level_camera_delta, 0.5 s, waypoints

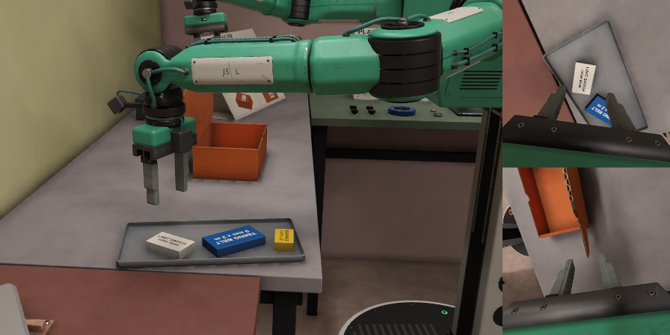R -114 223 1574, 9 98 -20, -98 12 14, 39. L -140 352 907, 0 100 0, 53 0 85, 64. Base. Camera 465, 0 32 95, 100 -1 0

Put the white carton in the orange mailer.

R500500500 L502592493500501500497 B500500500
